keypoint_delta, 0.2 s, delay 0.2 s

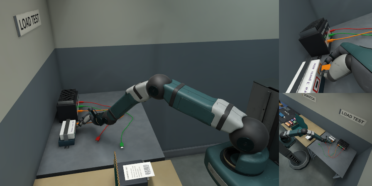R -343 650 972, -88 46 -12, -6 13 99, 2, tips 9 36 123, 15 61 126, 7 45 63. Base. Camera 705, 0 43 90, 100 0 0

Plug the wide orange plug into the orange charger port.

R495504498499501505500499496t511536482i508464480m500500500 B500500500
